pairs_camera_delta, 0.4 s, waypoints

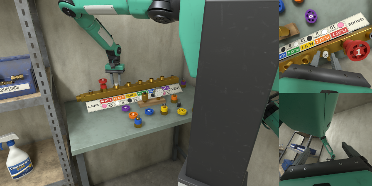R 332 -57 714, -77 -64 -1, 57 -69 44, 110. L -147 -64 1221, 2 89 45, -99 -6 16, 35. Base. Camera 609, -2 -89 -45

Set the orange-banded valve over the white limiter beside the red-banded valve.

R: position x=+0 y=+0 z=+0 rotation rx=+0.0 ry=+0.0 rz=-0.1 | L: position x=+0 y=-5 z=-2 grip=+24 | base forward=+0 left=+0 turn_left=+0.0
